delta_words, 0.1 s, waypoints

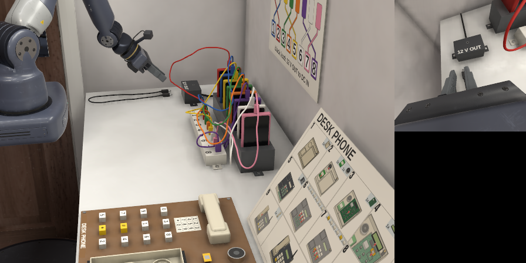R -126 659 1754, 69 71 17, 23 1 -97, 21. Base. Camera 1535, 0 44 90, 100 1 0

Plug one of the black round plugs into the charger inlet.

R down 18 away 1 tipaway 0 B501500500
